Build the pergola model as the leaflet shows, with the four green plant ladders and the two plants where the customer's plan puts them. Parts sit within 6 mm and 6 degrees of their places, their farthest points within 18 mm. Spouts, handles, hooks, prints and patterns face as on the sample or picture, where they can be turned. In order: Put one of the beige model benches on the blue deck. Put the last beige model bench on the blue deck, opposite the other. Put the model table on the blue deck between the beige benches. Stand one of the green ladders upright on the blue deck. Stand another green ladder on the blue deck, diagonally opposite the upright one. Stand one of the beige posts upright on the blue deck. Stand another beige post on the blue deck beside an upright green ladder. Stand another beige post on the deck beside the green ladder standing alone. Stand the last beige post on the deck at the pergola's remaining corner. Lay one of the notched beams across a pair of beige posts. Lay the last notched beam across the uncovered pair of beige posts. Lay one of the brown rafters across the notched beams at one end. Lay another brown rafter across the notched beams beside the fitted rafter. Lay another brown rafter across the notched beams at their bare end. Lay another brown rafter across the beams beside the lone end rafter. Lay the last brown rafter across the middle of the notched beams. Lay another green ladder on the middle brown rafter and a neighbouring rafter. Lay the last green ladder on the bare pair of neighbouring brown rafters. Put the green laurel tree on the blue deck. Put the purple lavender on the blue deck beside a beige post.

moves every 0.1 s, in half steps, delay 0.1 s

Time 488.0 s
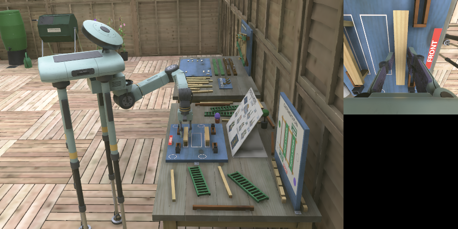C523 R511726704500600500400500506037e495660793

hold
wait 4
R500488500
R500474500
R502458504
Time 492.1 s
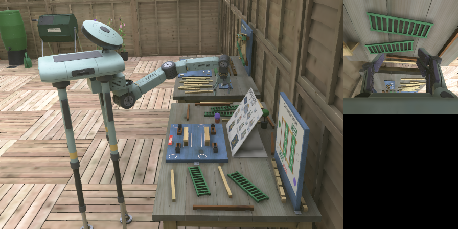C523 R576701807499595531400500497081e489658803

B523489500
B535484500
B545480500
B551477500
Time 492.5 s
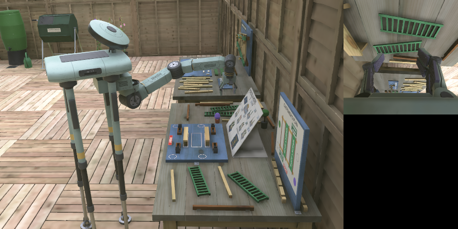C523 R589701806500595531400500497081e498658802

B554476500
B555476500
B554476500
B549478500
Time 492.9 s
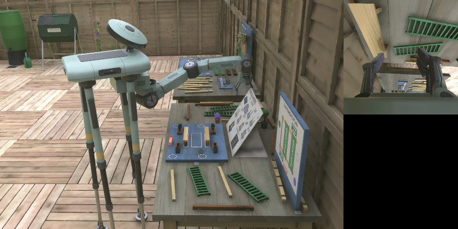C523 R615701805499595531400500497081e525658801

B542481500
B533485501
B521490501
B510496500
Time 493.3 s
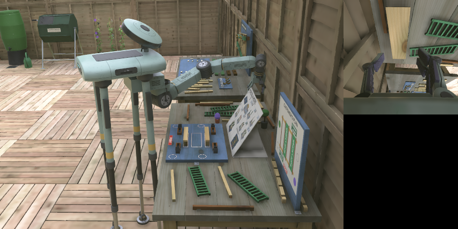C523 R634702804499595531400500497081e545658800

hold
hold
hold
hold
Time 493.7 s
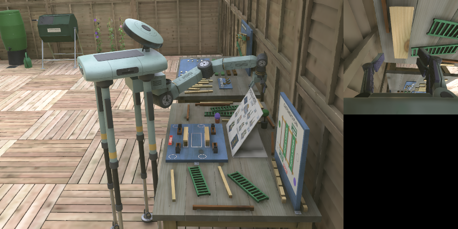C523 R635701804499595531400500497081e548658800

hold
hold
R500508500
R500518500
R497530501
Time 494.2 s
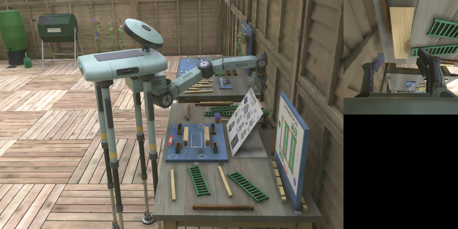C523 R635702804499595531400500497081e548658800

R496536500
R498530499
R500520500
R500510500
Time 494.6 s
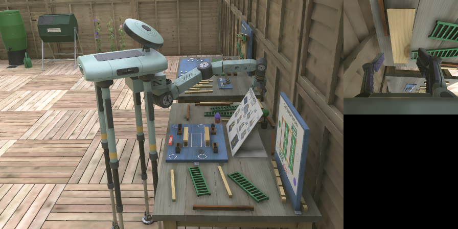C523 R635708804499595531400500497081e547661803

R500504500
R500502500
hold
hold
hold
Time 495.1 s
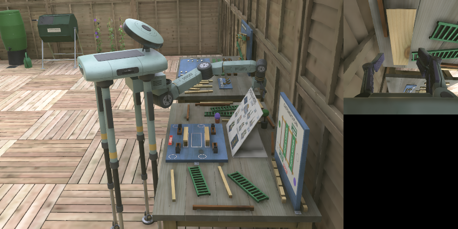C523 R635710804499595531400500497081e547661803

R500512500
R500526500
R500540500
R500546500497500501500
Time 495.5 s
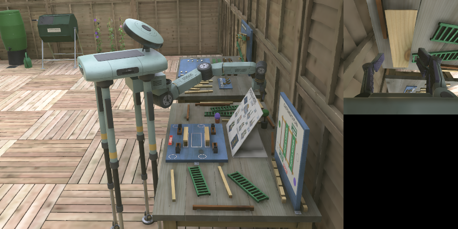C523 R635714804499595531400500497081e547662804

R500538500
R500524500500500500460
R500512500500500500460
R499506502500500500460
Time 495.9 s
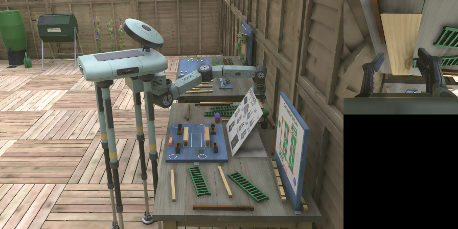C523 R635721804499595531400500497080e548666805

R499502502500500500460
R500500500500500500460
R500500500500498500460
R500500500500500500490
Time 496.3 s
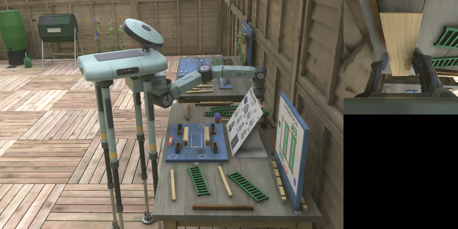C523 R635721804499595530400500497057e547666805

R500500500500500500490
R500500500500500500490
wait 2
R500490500
R500476500
R500452500500502500500
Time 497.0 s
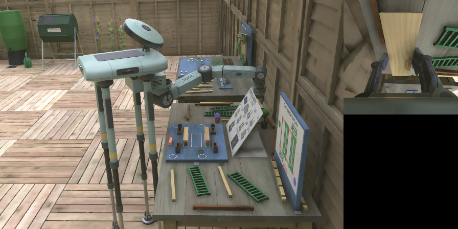C523 R635721804499595530400500497057e547666805

R500432500500506500500
R500418500500516500500
R501408503498526499500
R499410509497528501500
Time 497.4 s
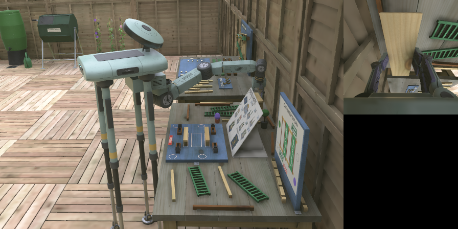C523 R635707804501595530400500503057e547660804

R498424515499524502500
R498456527500518500500
R498486536500510500500
R497506529
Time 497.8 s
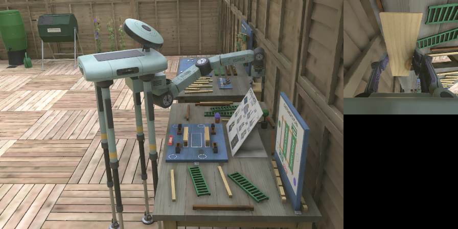C523 R635692808506596528402500521057e544654803

R499518511
R498514503
hold
R500498500
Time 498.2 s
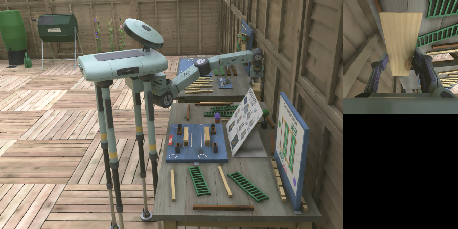C523 R634694812506596528403499523057e543655805

hold
B499500500
B492500501
B479498504
